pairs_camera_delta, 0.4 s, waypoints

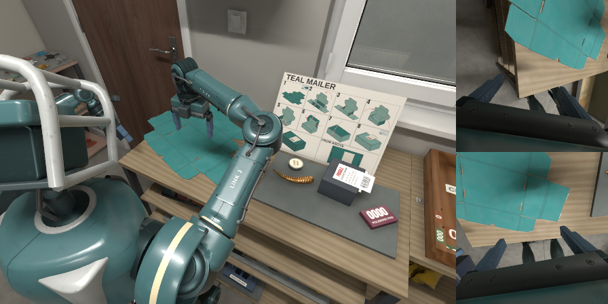R -114 -74 826, 2 73 69, 92 26 -30, 110. L -414 -57 984, 49 72 48, 62 10 -78, 110. Base. Camera 701, -2 -73 -69

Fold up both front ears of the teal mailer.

R: position x=+0 y=+0 z=+0 | L: position x=-41 y=-58 z=+12 rotation rx=+9.6 ry=-12.9 rz=+23.1 | base forward=+0 left=+0 turn_left=+0.0
